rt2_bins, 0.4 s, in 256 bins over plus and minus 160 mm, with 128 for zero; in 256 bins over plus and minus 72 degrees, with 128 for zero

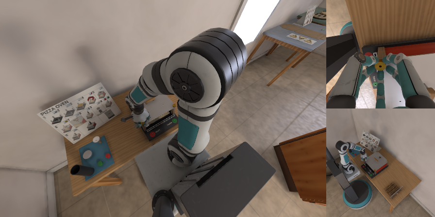R 360 88 179, 1 0 -100, 51 -86 0, 27, tips 0 -22 145, 20 -7 146, 12 18 145, -12 17 146, -20 -7 145. Base. Camera 1 150 845, 47 -30 -83, -53 -85 0

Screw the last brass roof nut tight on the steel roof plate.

0 128 129 128 128 128 210 212 128 128 128 128 128 128 128 128 128 128 128 128 128 128 128 128 128 128
